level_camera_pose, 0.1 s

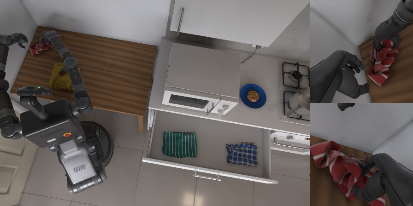R -803 1602 1093, -11 99 9, -77 -15 62, 37, tips 15 21 124, 24 73 125, 6 73 125, -10 40 66, -22 39 59. L -914 1493 991, 0 100 0, -4 0 -100, 35, tips 15 -22 124, 21 -72 126, 4 -72 125, -13 -72 121, -28 -74 109. Base. Camera 2441, 5 94 34, 100 -5 0
R299901523489599509423485562037t500500500i500500500m500500500r500500500l500500500 L271873498500600500496500400035t500500500i500500500m500500500r500500500l500500500 B500500500

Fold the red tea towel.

R299904523488599509423485563037 Li501500499
